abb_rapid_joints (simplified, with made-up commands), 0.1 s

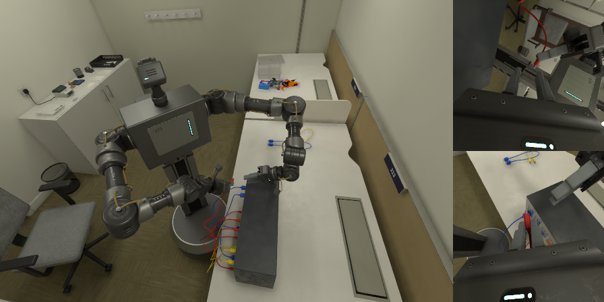R joints 88 11 -103 113 -30 -3 -115, 370 133 285, -18 72 -67, 87 43 24, 11. L joints 90 47 -110 95 -54 63 -64, 406 215 293, -59 -70 -40, -14 -40 90, 31. Torso joints 808. Base. Camera 925 -137 1127, -63 31 -71, 52 85 -9
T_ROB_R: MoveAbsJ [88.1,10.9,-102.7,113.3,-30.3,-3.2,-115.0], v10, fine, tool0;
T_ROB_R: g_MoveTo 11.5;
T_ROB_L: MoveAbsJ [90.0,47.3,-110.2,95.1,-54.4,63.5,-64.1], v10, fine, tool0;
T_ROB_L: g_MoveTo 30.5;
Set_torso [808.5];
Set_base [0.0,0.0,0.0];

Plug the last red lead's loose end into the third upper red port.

T_ROB_R: MoveAbsJ [86.5,10.7,-104.0,113.7,-30.4,-8.2,-112.3], v100, fine, tool0;
T_ROB_R: g_MoveTo 0.2;
T_ROB_L: MoveAbsJ [87.1,58.3,-105.0,101.5,-52.5,52.7,-50.1], v500, fine, tool0;
